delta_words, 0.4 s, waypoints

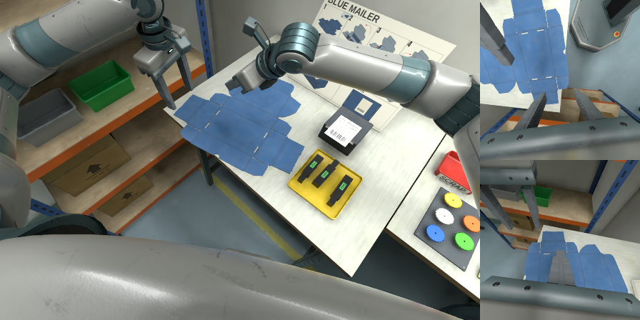R -26 457 506, -52 73 44, 65 0 76, 0. L -169 464 472, 3 100 5, -52 6 -85, 70. Base. Head 12 60. Camera 654, 0 87 49, 100 0 0

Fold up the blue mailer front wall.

R down 112 open 1 L right 1 down 111 B500500500
